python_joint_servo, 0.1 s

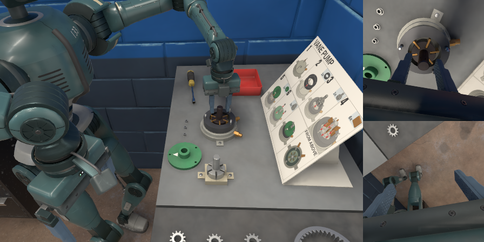R joints -25 128 31 116 -59 76 -139, 385 -287 245, 0 0 -100, 0 -100 0, 110. L joints 104 44 -116 97 99 -72 -14, 484 227 96, 0 -1 -100, 89 45 -1, 42. Torso joints 428. Base. Camera 639 -440 636, -31 69 -66, 93 37 -6
right.servo_j([-0.443, 2.240, 0.544, 2.024, -1.024, 1.322, -2.431])
right.gripper.move(0.110)
left.servo_j([1.810, 0.774, -2.022, 1.688, 1.721, -1.265, -0.248])
left.gripper.move(0.042)
torso.move(0.428)
base.move(0.000, 0.000, 0.000)

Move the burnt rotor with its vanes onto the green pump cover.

left.servo_j([1.785, 0.770, -2.027, 1.683, 1.702, -1.243, -0.244])
